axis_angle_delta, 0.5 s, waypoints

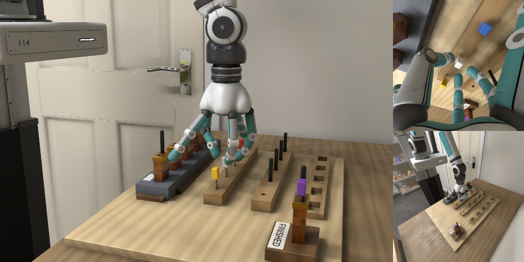R 536 105 86, 0 0 -100, 96 -26 0, 32, tips 0 -24 146, 113 -37 129, 14 19 147, -14 19 147, -113 -36 129. Base. Camera 853 -639 343, -44 86 -25, 89 46 -1

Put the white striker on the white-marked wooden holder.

position: 0.0 0.1 -1.1; rotation: 0.13 -0.56 -0.82 0.2; gripper: 1.4; thumb: 0.0 1.0 0.0; index: 0.0 0.0 0.0; middle: -0.6 -0.8 0.0; ring: 0.6 -0.8 0.0; little: 0.0 0.0 0.1
